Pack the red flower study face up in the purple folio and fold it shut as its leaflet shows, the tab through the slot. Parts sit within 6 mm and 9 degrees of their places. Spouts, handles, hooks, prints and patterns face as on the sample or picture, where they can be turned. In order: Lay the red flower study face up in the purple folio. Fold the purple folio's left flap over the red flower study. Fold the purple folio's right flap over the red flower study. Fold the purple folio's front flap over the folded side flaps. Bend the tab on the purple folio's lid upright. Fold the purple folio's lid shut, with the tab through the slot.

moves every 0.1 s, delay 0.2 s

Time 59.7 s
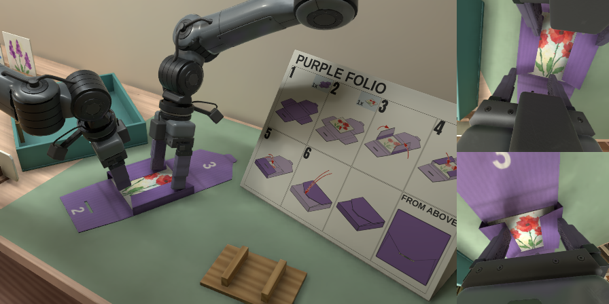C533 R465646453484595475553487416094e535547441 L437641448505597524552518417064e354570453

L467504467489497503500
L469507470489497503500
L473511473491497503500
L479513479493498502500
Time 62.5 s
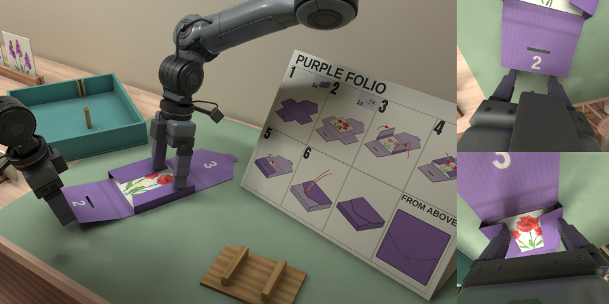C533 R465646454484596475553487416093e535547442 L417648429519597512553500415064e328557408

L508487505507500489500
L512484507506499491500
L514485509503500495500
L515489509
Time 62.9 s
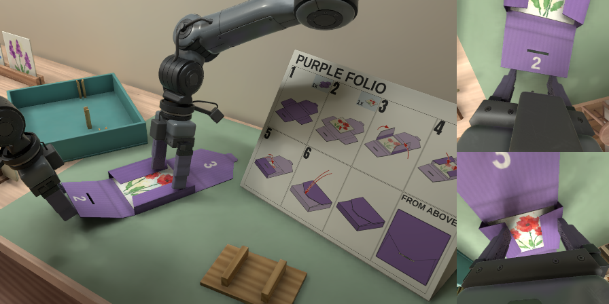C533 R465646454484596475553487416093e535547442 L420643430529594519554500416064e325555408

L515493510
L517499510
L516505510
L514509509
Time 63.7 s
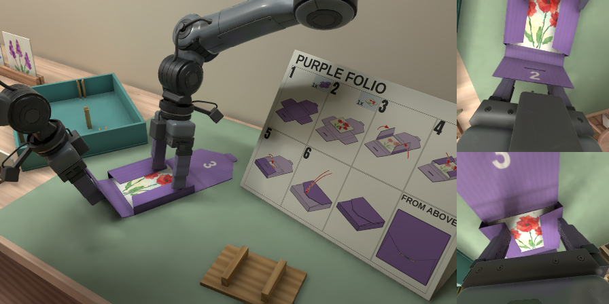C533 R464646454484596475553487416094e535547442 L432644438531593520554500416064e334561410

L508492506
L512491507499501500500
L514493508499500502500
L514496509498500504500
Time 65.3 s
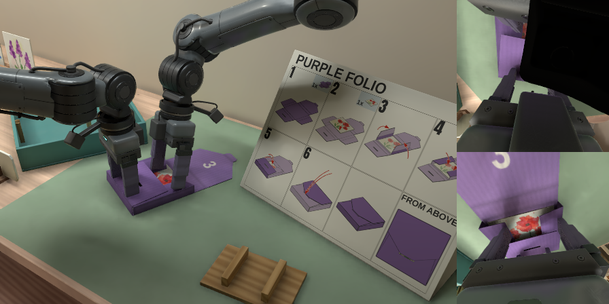C533 R464646454483595475553487416094e535547442 L444645446500600500554500416064e362574424

R500495497e500496505
R501486498498500499460
R504484503500500499460
R510487507501500498460
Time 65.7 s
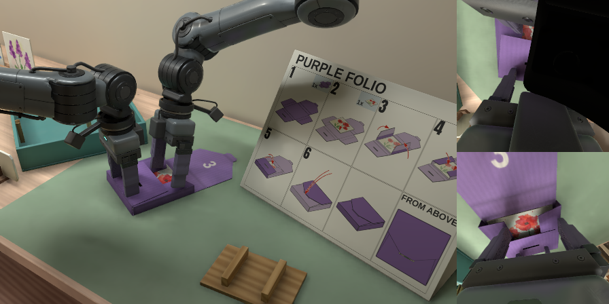C533 R465643453484595474553486416094e536545443 L444645446500600500554500416064e362574425

R520491513504501495500
R528494521507502492500
R534497524508502491460
R536500526509502491460
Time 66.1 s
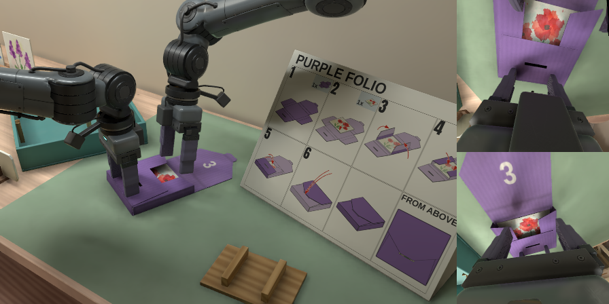C533 R471639458489597479551487415080e538543443 L444645446500600500554500416064e362574424

R537503527509502490466
R538505527509502490500
R536507525510502491500
R534510524509502491500
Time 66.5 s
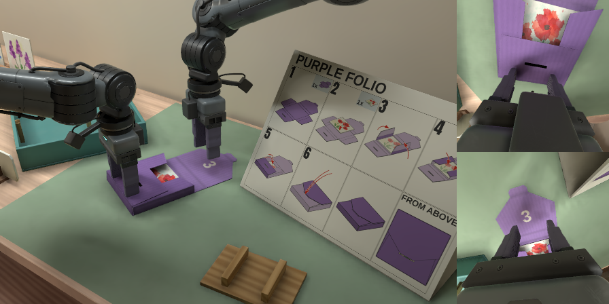C533 R489640472505600494546492412040e543537444 L444645446500600500554500416064e362574424

R528512520508502492500
R521513516507501494500
R514515509505501496500
R507514505503501498500
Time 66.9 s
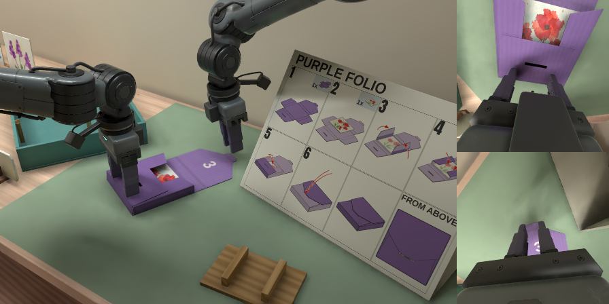C533 R502645481516598506543498410024e545537443 L444645446500600500554500416064e362574424

R503511502
R501509500501500499500
hold
R499502498
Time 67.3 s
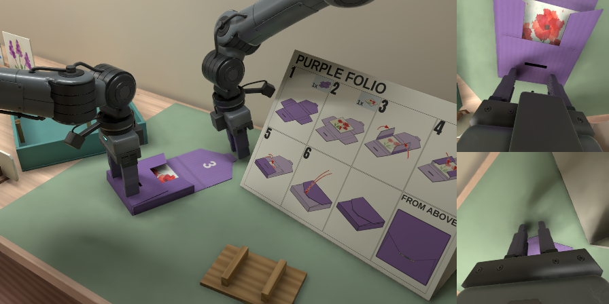C533 R504650483519598509542500409024e543539442 L444645446500600500554500416064e362574424

hold
hold
R494502495
R489501493499499500500e495501504
R489500493494499499500
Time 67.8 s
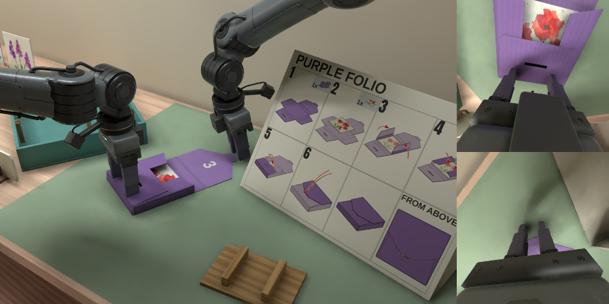C533 R504650483520598509542500409024e543539442 L444645446500600500554500416064e362574424

R491499495489499497500
R491498496487497496500
R491498496488494496500
R491499496493489498500
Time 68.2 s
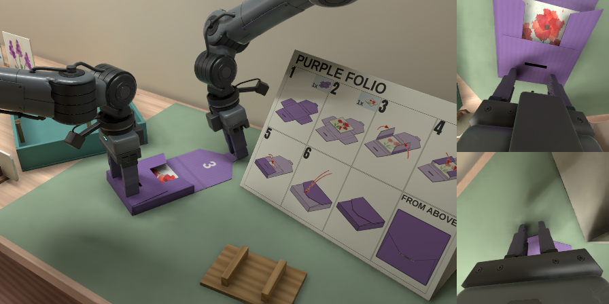C533 R503649482526597498545486412024e535540449 L444645446500600500554500416064e362574425

R492500497499486501500
R493501496506491505500
R492501494511499508500
R492500492511503507500
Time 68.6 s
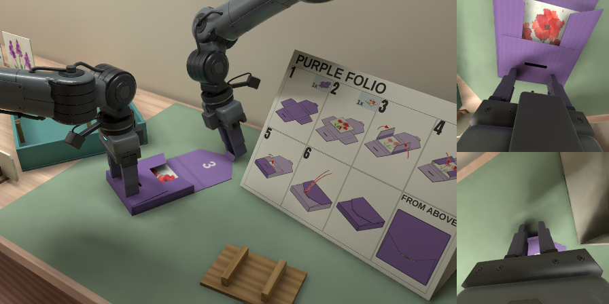C533 R502648483527596502557486419024e535539450 L444645445500600500554500416064e362574424

R492499492508504504500
R494499494503502504500
R495500496498500506500
R495503497495500508500
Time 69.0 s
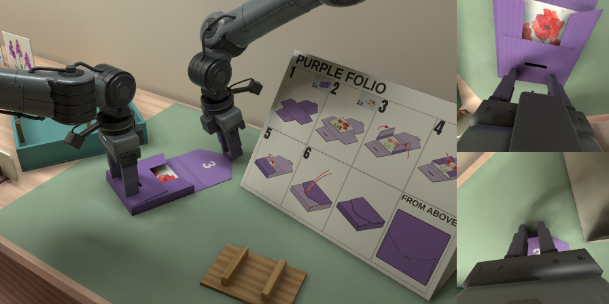C533 R499648480520597513554500416024e543538444 L444645445500600500554500416064e362574424

R496505497494500509500
R498505497494500508500
R499504498495500507500
R499503499497500505500
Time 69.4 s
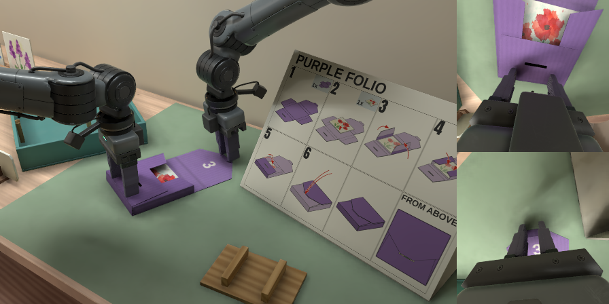C533 R497649479508600505554500416024e544538442 L444645445500600500554500416064e362574424

R501501499498500503500
R503497501
R505494502500501500500
R508496504500503500500
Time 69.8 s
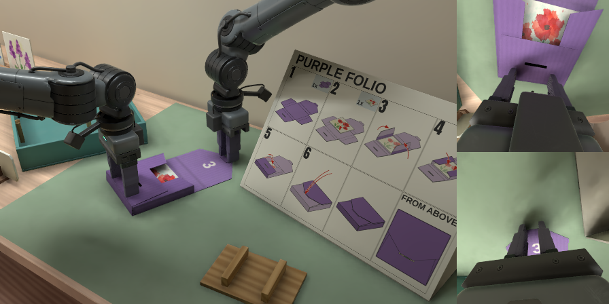C533 R498649479503600501555500416024e546537442 L444645445500600500554500416064e362574424

R509501504500506500500
R507504503500507500500
R504506501500506500500
R501506500500504500500
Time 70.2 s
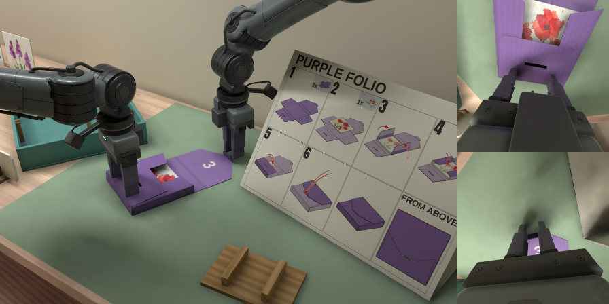C533 R501649481503600501548500412024e546537441 L444645445500600500554500416064e362574424

R500506499
hold
hold
hold
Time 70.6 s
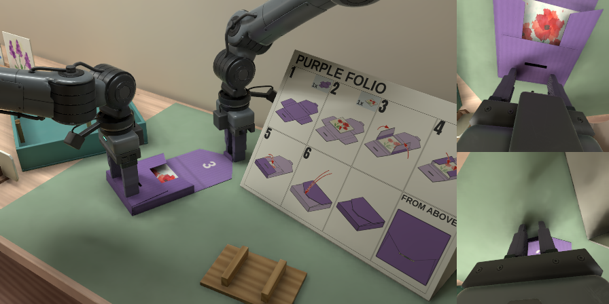C533 R501651481503600501545500411024e546537441 L444645445500600500554500416064e362574424

R496502496
R491501493499500499500
R491500493493500498500
R494498495487499497500
R494496496484498498500
